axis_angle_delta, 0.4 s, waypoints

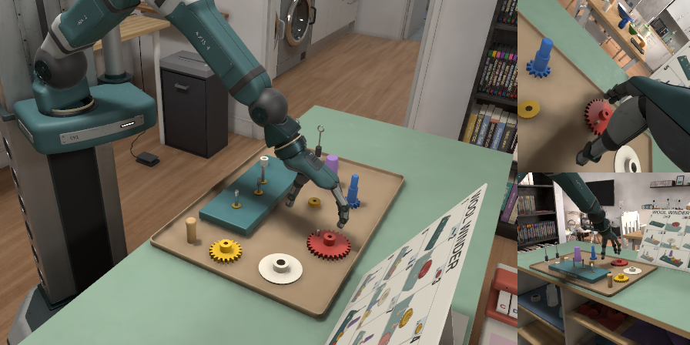R 627 290 63, 0 0 -100, 91 42 0, 96, tips 15 -11 123, 21 105 124, 4 106 125. Camera 1184 -316 640, -67 54 -52, 61 79 4

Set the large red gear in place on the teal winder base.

position: 2.0 0.0 1.0; rotation: -0.51 -0.39 0.77 9.4; thumb: 0.0 0.0 0.0; middle: 0.0 0.0 0.0
